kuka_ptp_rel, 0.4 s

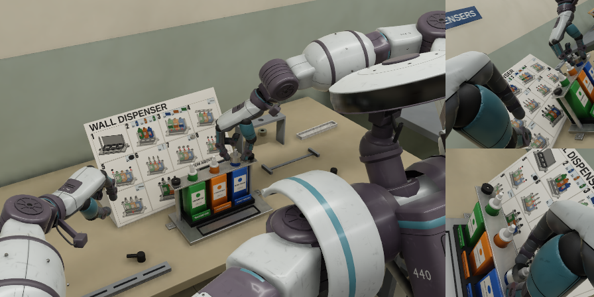R joints 145 35 -104 121 82 -50 37, 620 72 967, 0 -1 -100, 58 81 -1, 15, tips 21 31 153, 23 79 155, 9 54 91. L joints 120 116 -87 125 154 -38 -69, 504 452 1013, 42 -41 -81, -57 57 -59, 4, tips 21 -41 153, 24 -76 155, 8 -54 93. Torso joints 315. Base. Camera -383 575 1671, 77 -36 -52, -43 -90 -2

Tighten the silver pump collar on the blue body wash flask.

R: PTP_REL {A1 -5.08, A2 -4.88, A3 7.55, A4 4.03, A5 -14.75, A6 -27.08, A7 41.72}
R: GRIP(0.3)
R: SET_thumb({thumb_x 0.0, thumb_y 2.2, thumb_z -0.5})
R: SET_index({index_x 0.5, index_y -2.7, index_z -0.8})
R: SET_middle({middle_x 0.0, middle_y -0.2, middle_z -4.4})
L: PTP_REL {A1 0.16, A2 0.26, A3 0.06, A4 0.05, A5 0.16, A6 -0.21, A7 -0.08}
L: GRIP(4.4)
SET_torso({t1 -1.0})
